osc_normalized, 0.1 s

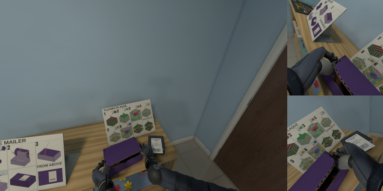R 523 -111 105, 67 56 -49, 60 -80 -9, 4, tips 17 39 126, 24 60 127, 7 56 125, -10 43 56, -22 41 51. L 491 94 104, 81 -32 -50, -32 -94 10, 5, tips 18 -38 125, 25 -60 127, 6 -55 125, -10 -43 56, -22 -42 51. Base. Camera 137 -27 726, 84 -26 -48, -29 -96 0

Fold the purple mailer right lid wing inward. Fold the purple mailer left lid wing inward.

[0.003, -0.006, 0.009, 0.000, 0.000, 0.000, 0.78, 0.001, -0.010, -0.003, -0.003, 0.009, -0.003, 0.001, 0.011, 0.000, 0.000, 0.000, 0.000, 0.000, 0.000, 0.000, -0.001, 0.005, 0.010, -0.003, 0.007, -0.001, 0.78, 0.001, 0.009, 0.000, -0.001, -0.012, 0.001, 0.001, -0.011, 0.000, 0.000, 0.000, 0.000, 0.000, 0.000, 0.000, 0.000, 0.000, 0.000]
